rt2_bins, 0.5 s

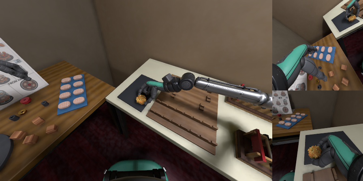R 436 -48 40, -27 53 -80, 89 45 0, 32, tips 15 14 124, 15 78 125, 7 43 67, -10 41 60, -22 41 54. L 347 394 220, 0 -1 -100, -90 43 0, 96, tips 15 12 123, 21 -106 124, 4 -106 125, -13 -107 122, -28 -104 102. Base. Camera 144 -3 423, 67 -2 -74, -3 -100 0

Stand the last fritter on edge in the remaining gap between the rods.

0 140 48 156 85 107 95 209 128 128 128 128 128 128 128 128 128 128 128 128 128 128 128 128 128 128 128 128 128 0 128 128 128 128 128 128 128 128 128 128 128 128 128 128 128 128 128 128
